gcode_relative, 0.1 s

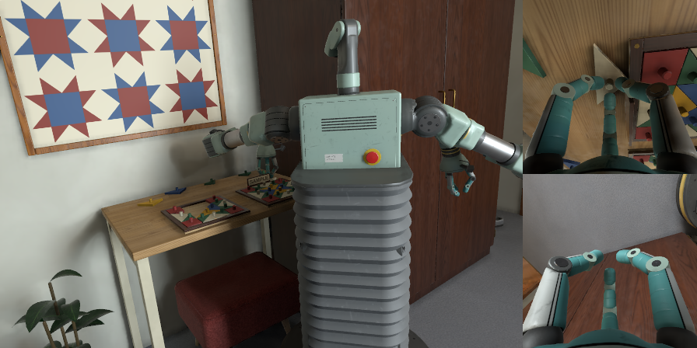R 320 -384 6, 14 -25 -96, 16 96 -22, 22, tips 0 -19 146, 16 9 146, -16 9 146. L 465 383 35, 0 0 -100, -31 -95 0, 18, tips 0 17 146, 15 -9 146, -15 -8 146. Base. Camera -1067 -23 462, 93 27 -26, 25 -96 -9

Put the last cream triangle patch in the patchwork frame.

T1 G91 G1 X0.0 Y0.0 Z0.0 A0.0 B0.0 C0.0 S22.0
T2 G91 G1 X0.0 Y-0.1 Z-1.3 A0.0 B0.0 C0.0 S11.4
T2 M100 (thumb) 0.0 -2.0 0.0
T2 M100 (index) -1.5 0.6 0.1
T2 M100 (middle) 1.6 0.7 0.1
